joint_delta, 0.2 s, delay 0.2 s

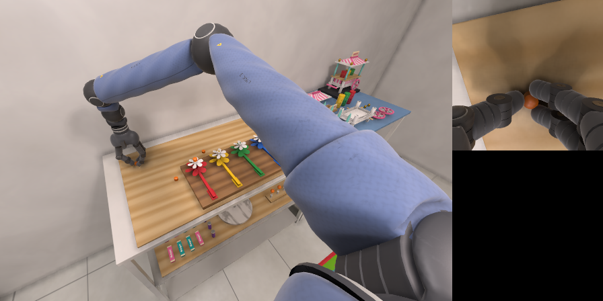R joints 101 7 -119 73 -67 18 -101, 895 47 32, 0 1 -100, -21 -98 -1, 6, tips 0 -15 177, 15 11 179, -15 15 178. Torso joints 632. Base. Head -28 41. Camera 133 -42 659, 66 -35 -66, -47 -89 0

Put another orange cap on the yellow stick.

R505504502506497501501494t500505499i500499499m500497499 B500500500
